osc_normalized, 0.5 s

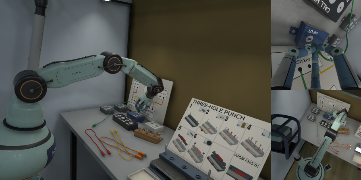R 540 394 90, -25 56 -79, -32 73 61, 5, tips 0 -8 144, 11 4 146, -11 4 146. Base. Camera 242 -911 539, 19 95 -23, 98 -18 7

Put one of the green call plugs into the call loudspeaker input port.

[-0.001, -0.002, -0.025, 0.001, 0.001, 0.006, 0.89, 0.000, -0.007, 0.001, 0.000, 0.000, 0.000, 0.000, 0.000, 0.000, 0.000, 0.000, 0.000]
